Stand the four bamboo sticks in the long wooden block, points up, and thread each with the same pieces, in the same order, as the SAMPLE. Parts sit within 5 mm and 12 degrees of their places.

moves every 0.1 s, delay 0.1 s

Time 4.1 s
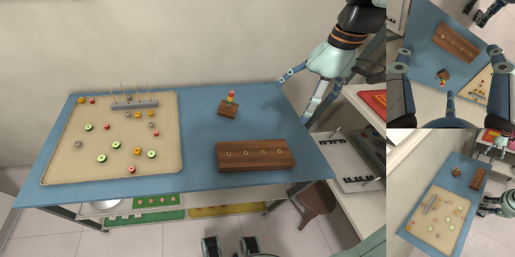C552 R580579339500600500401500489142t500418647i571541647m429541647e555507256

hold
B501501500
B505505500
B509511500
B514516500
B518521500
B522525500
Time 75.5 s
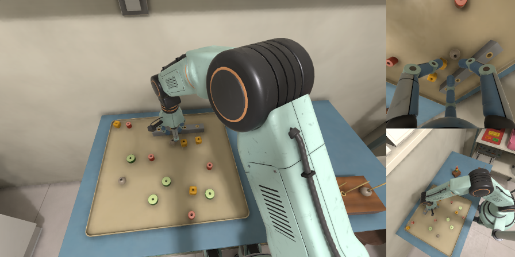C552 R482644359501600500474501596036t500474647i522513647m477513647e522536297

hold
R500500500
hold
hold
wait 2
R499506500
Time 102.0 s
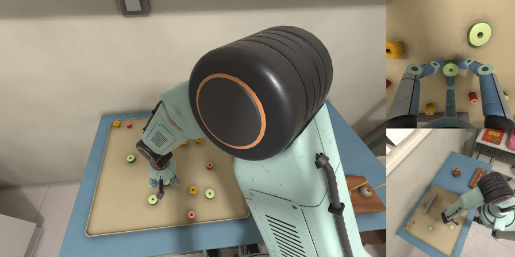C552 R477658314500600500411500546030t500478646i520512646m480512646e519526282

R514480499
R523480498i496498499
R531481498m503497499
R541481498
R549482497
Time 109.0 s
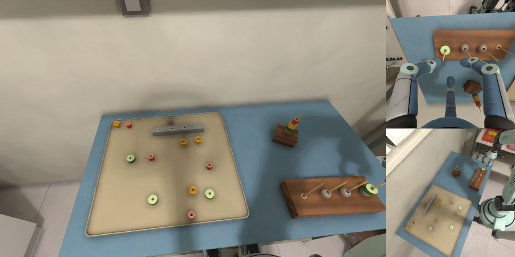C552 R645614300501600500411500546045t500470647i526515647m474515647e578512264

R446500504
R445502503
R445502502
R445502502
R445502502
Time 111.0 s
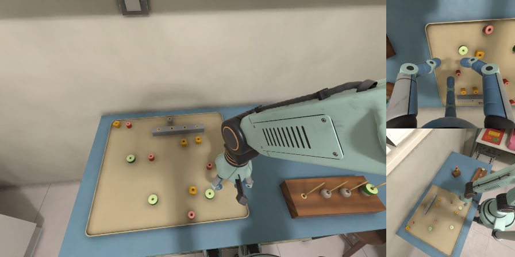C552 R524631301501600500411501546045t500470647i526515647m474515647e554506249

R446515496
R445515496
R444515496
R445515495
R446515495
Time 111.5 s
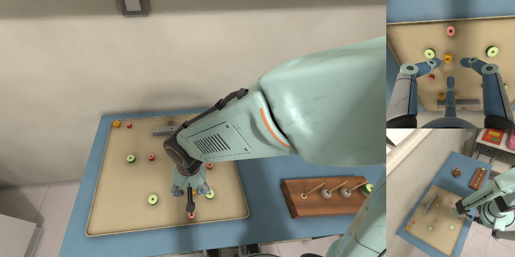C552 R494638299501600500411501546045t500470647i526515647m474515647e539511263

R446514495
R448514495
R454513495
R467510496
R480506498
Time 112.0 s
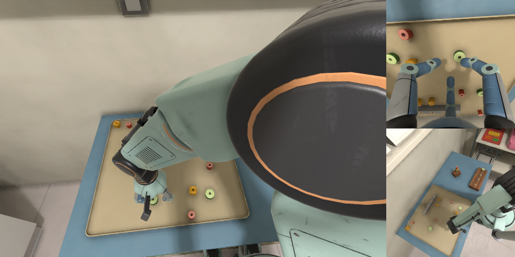C552 R470645296501600500411501546045t500470647i526516647m474515647e522518270

R490503499
hold
hold
hold
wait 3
R499506501
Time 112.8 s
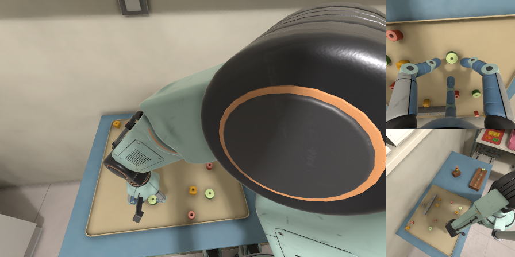C552 R467646296500600500411500546045t500470647i526515647m474515647e520519270

R499514501
R498523502
R498529502
R499526501
R500518500t500506500i494496500m505497500
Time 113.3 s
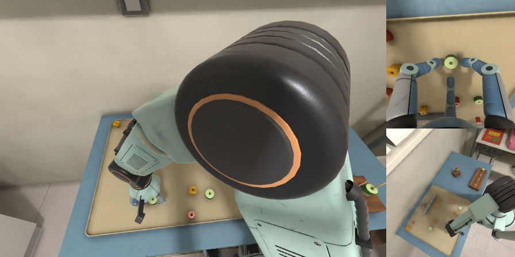C552 R467655297500600500411500546045t500470647i526515647m474515647e515524274

R500510500t500502499i497498499m502498499
R500506500t500505499i494496498m506496498
Rt500505500i495497500m504497500
Rt500504501i497498501m503498501
Rt500504501i497498501m502499501
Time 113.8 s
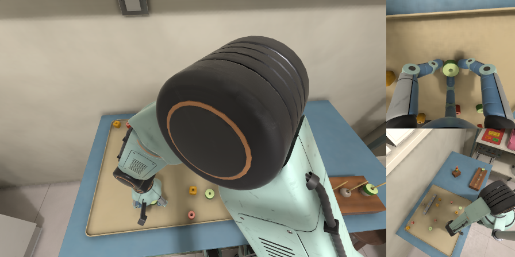C552 R467661297500600500411500546032t500476646i521512646m479512646e512527276

Rt500501499i498499499
R500499500t500504498i494497497m506497497
R500494500
R501488500t500505498i494497497m507496497
R506483501i494497498m506497498
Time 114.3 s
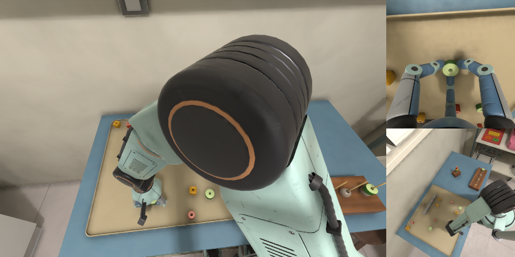C552 R467659297500600500411500546029t500477646i519511646m480511646e513525275

R512482502t500504499i496498499m504498499
R520481503
R528481504t500503499
R538482505m505497498
R546484506
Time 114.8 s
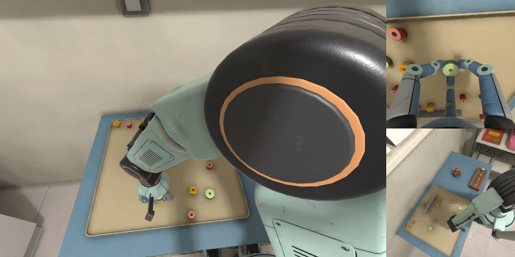C552 R475650298499600500411499546029t500478646i520511647m480512647e523519272

R550485507
R551485506t500504499i494497498m506497498
R551485505
R550485505
R551485505
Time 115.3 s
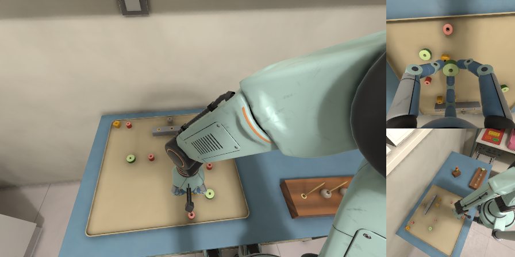C552 R504640301499600500411499546029t500478647i519511647m480511646e544509261

R551485505m506496497
R550485504
R550485504
R552484504
R551485503
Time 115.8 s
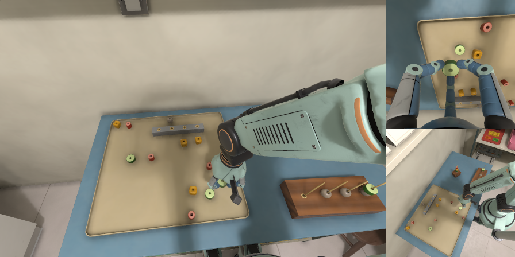C552 R532632304499600500411499546029t500478647i519511647m480511646e554505247

R551485503
R551485503
R551485503
R551485502
R551485501
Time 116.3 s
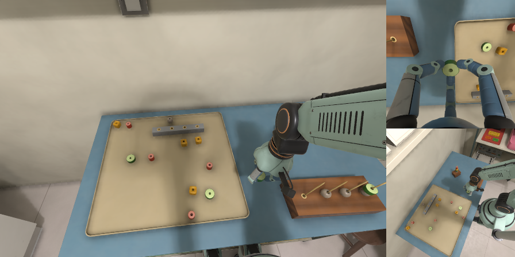C552 R560624304498600500411499546029t500478647i519511647m480511646e552505239

R551485501
R552485501
R553486501
R553489500
R554491500
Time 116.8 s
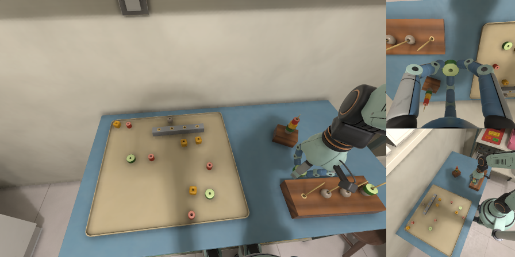C552 R588616304499600501411499546029t500478647i519511647m480511646e550505244

R554494499
R554496499m506498498
R553496498
R553496498
R550497498
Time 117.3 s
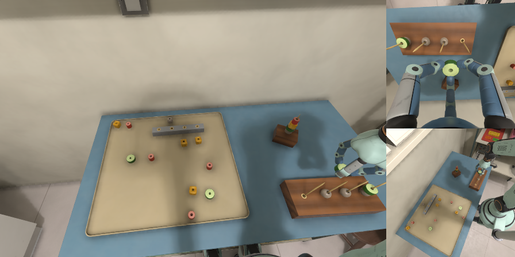C552 R617612303499600500411499546029t500478647i519511647m480511646e560507256

R545498498
R532498498
R520499499
R509499500i494498498m505497499
Rt500503499i495498498m504497499
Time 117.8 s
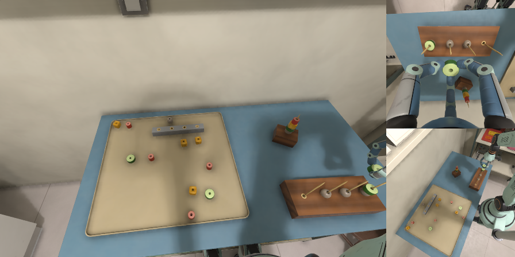C552 R634611302499600500411500546029t500478647i519511647m480511646e569509261

hold
Rm505497498
hold
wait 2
R499505497
R498510494
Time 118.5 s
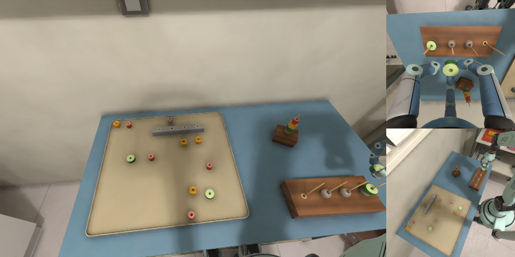C552 R635611302500600500411500546029t500478647i519511647m480511647e569509261

R497514491
R496516491
R497515494
R499513498
R500515500
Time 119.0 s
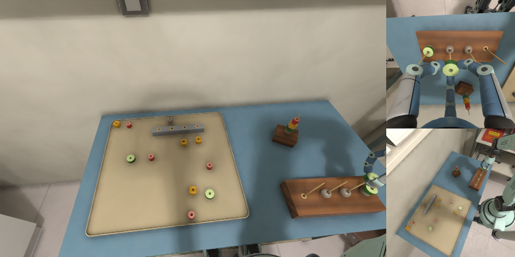C552 R633619298500600500411500546029t500478647i519511647m480511647e570510261

R501519500
R502526499
R502533499
R502533500
R502531500t500502499i496498498m505498498
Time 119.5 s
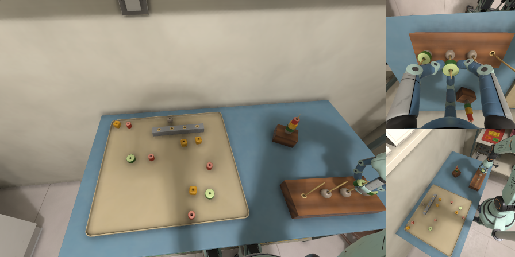C552 R634631298500600500411500546029t500478647i519511647m480511647e576512266

R501522500t500501500i499499500m502499500
R500515500t500499500i501501500m499501500
R500507500t500497500i503502500m497502500
Rt500495500i504503500m495503500
Rt500493500i506503500m494504500
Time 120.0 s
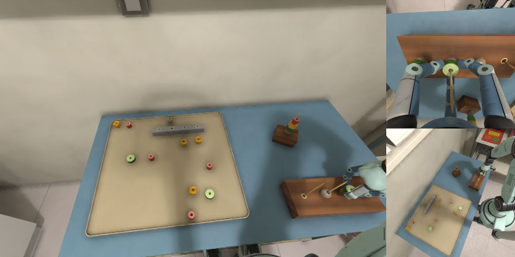C552 R634642298500600500411500545033t500476647i521512647m478512647e582516270

Rt500495500m496502500
hold
R500499500
R500493500
R500485500
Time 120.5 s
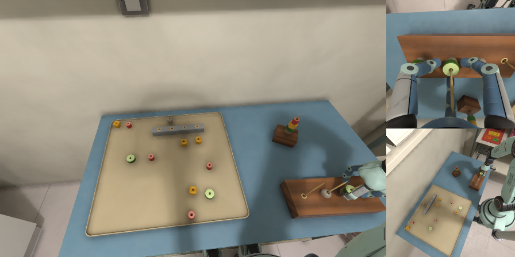C552 R634641298500600500411500546045t500470647i526515647m473515647e581515269

R500473500
R500463500
R499457501
R496457501
R488464503
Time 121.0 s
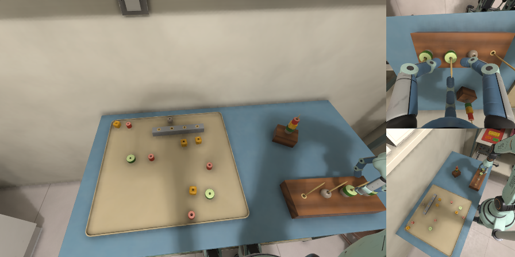C552 R634623298500600500411500546045t500470647i526515647m473515647e571510262

R477474505
R462486508
R452496509
R447500511
R445502511
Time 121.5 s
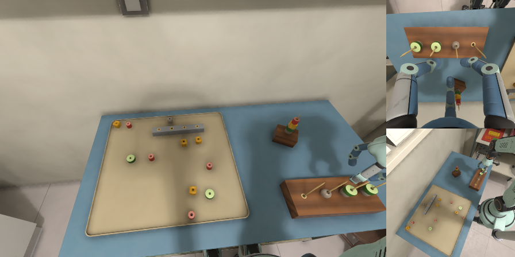C552 R618614301501600500411501546045t500470647i526515647m473515647e559507255

R445503511
R445504511
R445505511
R446506511
R446508511
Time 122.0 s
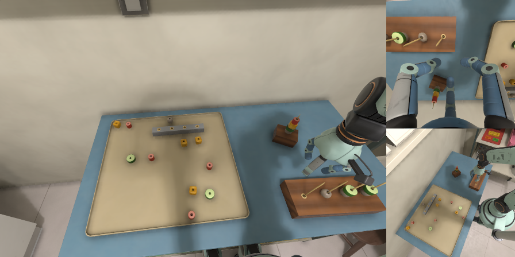C552 R589616307501600500411501546045t500470647i526515647m473515647e551505245

R445511511
R445512511
R445512511
R445512512
R445511512
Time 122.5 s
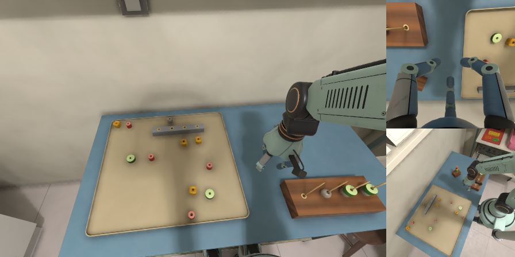C552 R559621313501600500411501546045t500470647i526515647m473515647e553505245

R445511511
R446511511
R445512511
R446512512
R445512512
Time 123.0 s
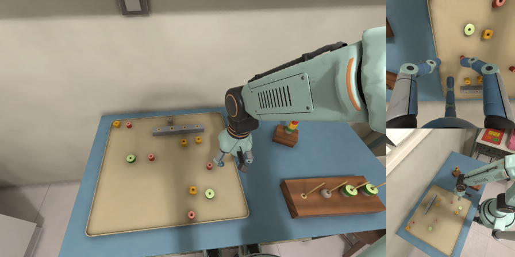C552 R527627320501600500411501546045t500470647i526515647m473515647e549508260

R445512511
R445512511
R445512512
R445513512
R445513512
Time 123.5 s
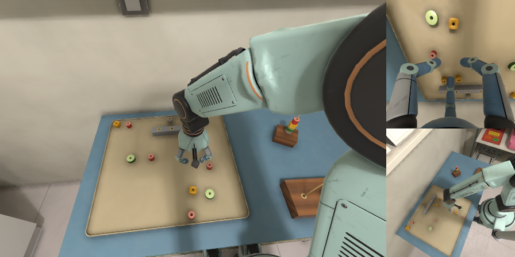C552 R501633326501600500411501546045t500470647i526515647m473515647e539514272

R444512511
R445512511
R445512511
R445513511
R445513511
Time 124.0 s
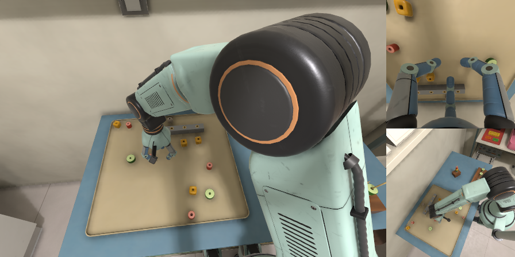C552 R471639332501600500411501546045t500470647i526515647m473515647e521525283

R446512512
R450511511
R455511510
R466508507
R479506504
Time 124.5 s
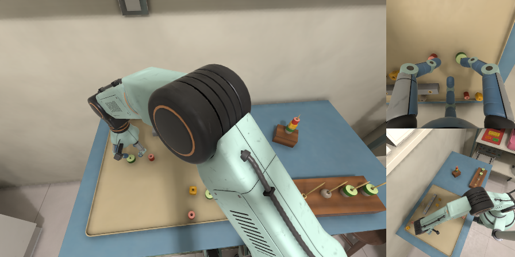C552 R444644337501600500411501546045t500470647i526515647m473515647e503542289

R491502502
R497501501
hold
hold
hold
hold
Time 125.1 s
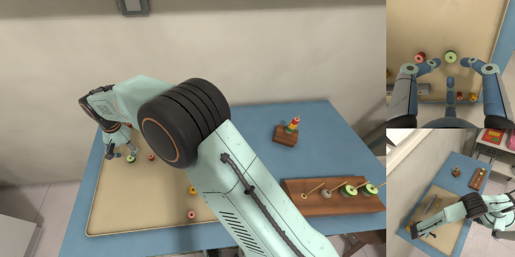C552 R438646339500600500411500546045t500470647i526515647m473515647e500547290

hold
R500506500
R501514500
R501524500
R500530500
R500526500
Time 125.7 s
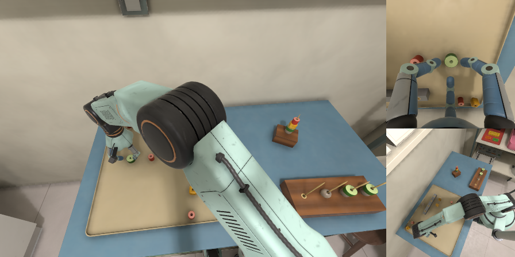C552 R438655339500600500411500546045t500470647i526515647m473515647e498551292

R500518500t500506500i494497500m505497500
R501510500i491495500
R501506500i495497500m505497500
Rt500506500i495497500m506497500
Rt500501499i498499499m502499499
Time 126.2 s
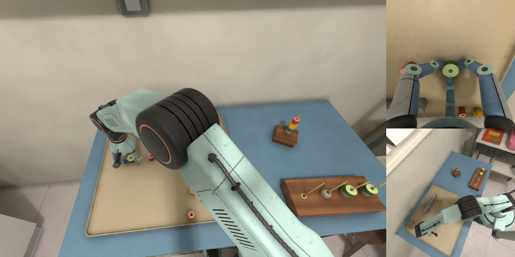C552 R438661339500600500411500546032t500476647i520512647m478512647e497554293

Rt500504498i494497497m506497497
Ri493496497m506497497
R500499500t500504499
R500494500
R501488500i495498498
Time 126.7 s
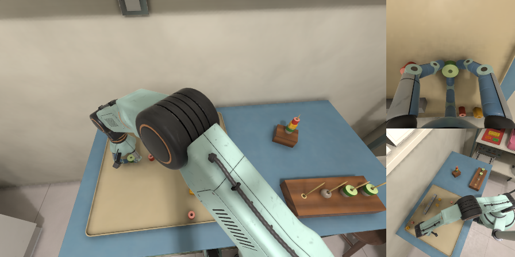C552 R438660339500600500411500546029t500477646i519510646m479511646e497553292

R505483498t500503499i496498499m504498499
R511481497
R520481496
R529482495
R539484493
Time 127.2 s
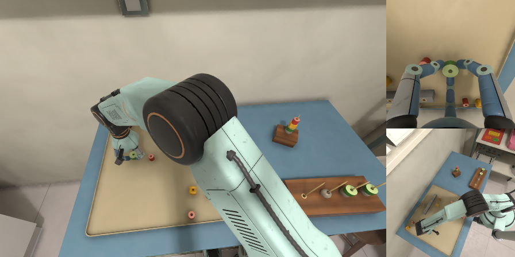C552 R445651337500600500411499546029t500478646i519511647m479511647e502545290

R547486490
R550487489
R552487489i495498498m505497498
R551488489i494497498m506497498
R551488490t500504499
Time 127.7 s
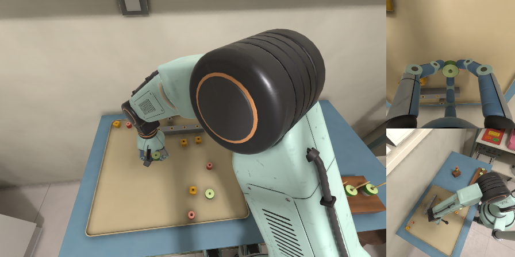C552 R474643331499600500411499546029t500478646i519511647m479511647e522526283

R550488490
R551487489
R552487489
R551487490
R551487490
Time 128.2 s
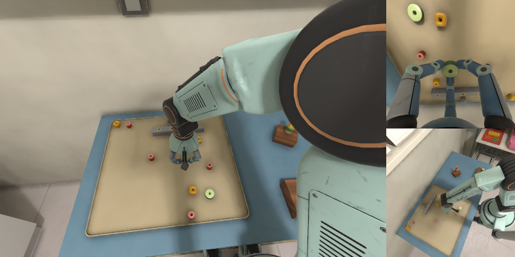C552 R501636325499600500411499546029t500478646i519511647m479511647e538514273

R551488490
R551488490
R551487490
R551487490
R551488490
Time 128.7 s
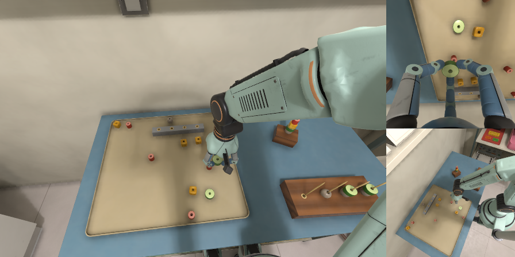C552 R526630320499600500411499546029t500478646i519511647m479511647e549509262

R551488490
R551487490
R551487490
R552487490
R551488491
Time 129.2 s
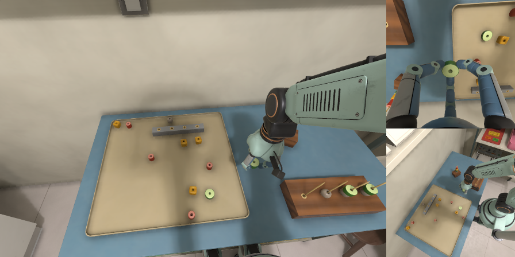C552 R557623313499600500411499546029t500478646i519511647m479511647e553505246

R552488491
R552487491
R552487491
R552488491
R553489490
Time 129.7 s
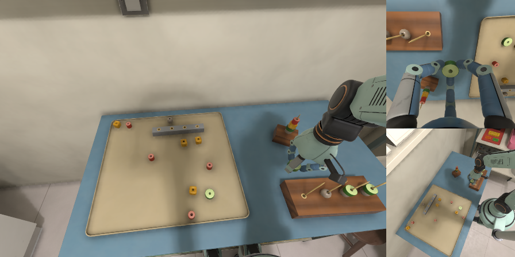C552 R582617308499600501411499546029t500478646i519511647m479511647e551505243

R553491490
R552492490
R549493491
R545494492
R532496495
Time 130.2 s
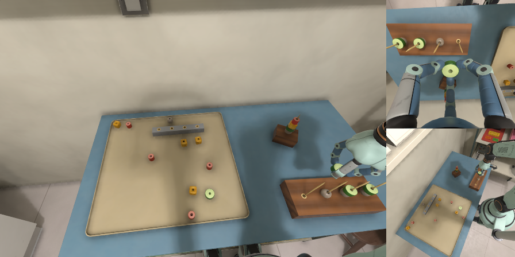C552 R609612302499600501411499546029t500478646i519511647m479511647e554506250

R520498497
R510499499t500503498m505497498
Rt500502499i496498498m504498499
hold
hold
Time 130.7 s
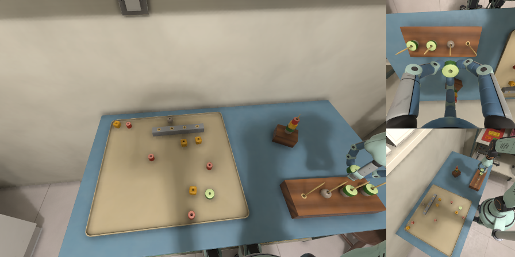C552 R617611301500600500411500545029t500477646i519511647m479511647e557507254

Rm505498498
hold
hold
R500505498
R500511495
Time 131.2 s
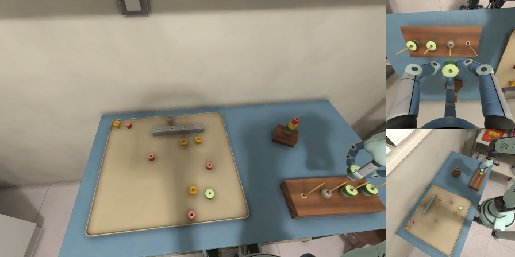C552 R617612300500600500411500545029t500477646i519511647m479511647e558507254

R501515493
R501517493
R500516496
R500513499
R500514499
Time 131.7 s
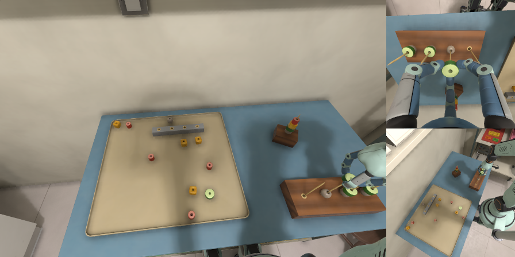C552 R617620298500600500411500546029t500477646i519511647m479511647e560507256

R499518499
R499526499
R499533499
R499534498
R499531498i497498499m503498499
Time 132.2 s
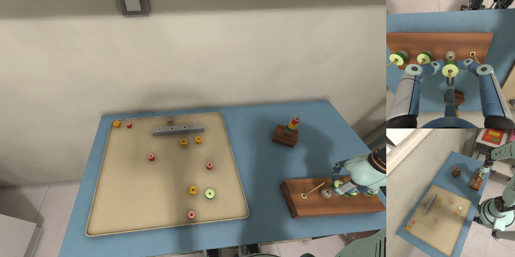C552 R617635297500600500411500545029t500477646i519511647m479511647e568510263

R499523499t500501500i499499500m501499500
R500515499t500499500i501501500m499501500
R500507500t500497500i503502500m497502500
Rt500495500i504503500m496503500
Rt500493500i507504500m495503500
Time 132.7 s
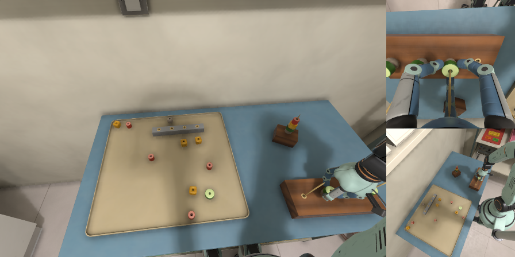C552 R617643297500600500411500545033t500475646i521511647m477512647e572512267

Rt500495500i505503500m497502500
hold
hold
hold
hold
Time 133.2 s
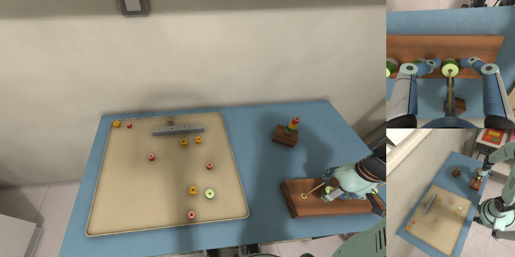C552 R617643297500600500411500546044t500470647i526515647m474514647e572512267

R500494500
R500486500
R500475500
R500465500
R500459500
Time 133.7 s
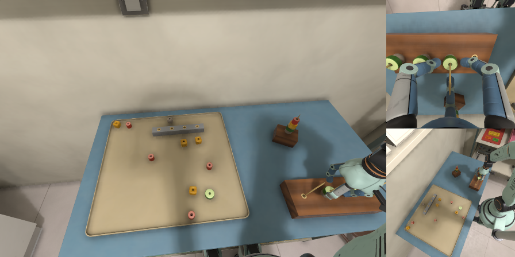C552 R617632297500600500411500545044t500470647i526515647m474515647e566509261

R499459501i498499499m502500499
R493463502t500504499i494497498m506497498
R484471504t500501500i499500500m501500500
R471482506500501500500t500503499i496498499m504498499
R461493508t500500501i502501501m498501501
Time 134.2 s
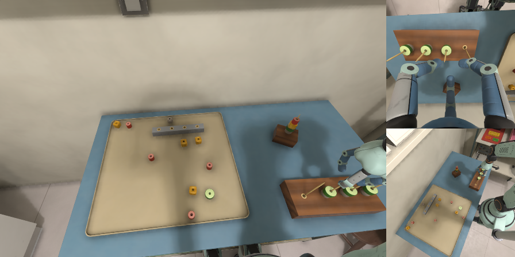C552 R611615298501600500411500546039t500472646i523513646m477513646e556506252

R453499509500502501500
R449503509
R449507508500501501500
R448510508500502501500
R449513507
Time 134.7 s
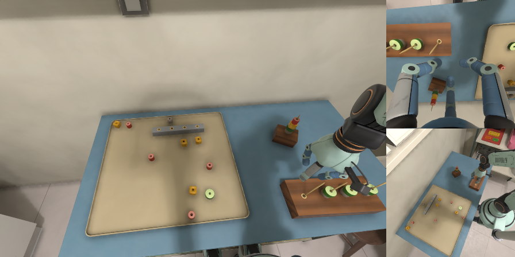C552 R583617303501600500413501549041t500472647i524514647m476514647e549505240

R449516506500501501500
R450517504500502501500
R449518503
R449518503501501502500
R449518502501502502500
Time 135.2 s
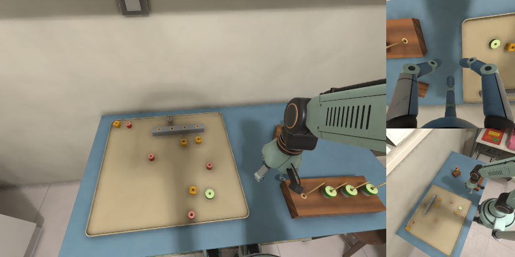C552 R558625306502600500414502551041t500472647i525514647m476514647e553505240

R450518501
R450518500500501501500
R449518500500502501500
R448518499500502502500
R449518498
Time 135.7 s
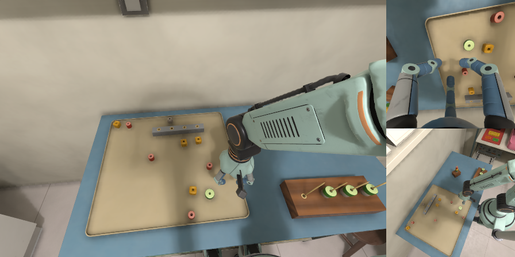C552 R528635306501600500416501554041t500472647i525514647m476514647e551507255

R450518497500501502500
R454517496
R458515496500501501500
R470511497
R481507498500501501500
